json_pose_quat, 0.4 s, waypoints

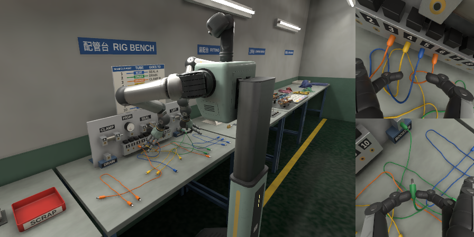R 422 -119 119, 31 -38 -87, -69 -72 7, 7, tips 0 -16 130, 23 102 130, 0 9 132, -23 101 130. L 546 93 82, 55 -1 -84, 26 -95 18, 43, tips 0 31 130, 23 -103 129, 0 -30 131, -23 -99 132. Base. Camera -453 863 637, 67 -68 -29, -72 -70 -2
{"right": {"position": [0.422, -0.119, 0.119], "rotation": [0.122, 0.901, -0.353, 0.220], "gripper": 0.007, "thumb": [0.000, -0.016, 0.130], "index": [0.023, 0.102, 0.130], "middle": [0.000, 0.009, 0.132], "ring": [-0.023, 0.101, 0.130]}, "left": {"position": [0.546, 0.093, 0.082], "rotation": [0.052, 0.946, 0.152, 0.281], "gripper": 0.043, "thumb": [0.000, 0.031, 0.130], "index": [0.023, -0.103, 0.129], "middle": [0.000, -0.030, 0.131], "ring": [-0.023, -0.099, 0.132]}, "base": [0.000, 0.000, 0.000]}

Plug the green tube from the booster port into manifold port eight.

{"right": {"position": [0.506, -0.054, 0.085], "rotation": [0.026, 0.950, -0.104, 0.292], "gripper": 0.000, "thumb": [0.000, 0.002, 0.118], "index": [0.023, 0.105, 0.126], "middle": [0.000, -0.019, 0.109], "ring": [-0.023, 0.101, 0.131]}, "left": {"position": [0.508, 0.093, 0.100], "rotation": [0.095, 0.903, 0.389, 0.154], "gripper": 0.036, "thumb": [0.000, 0.028, 0.129], "middle": [0.000, -0.027, 0.130], "ring": [-0.023, -0.103, 0.129]}}
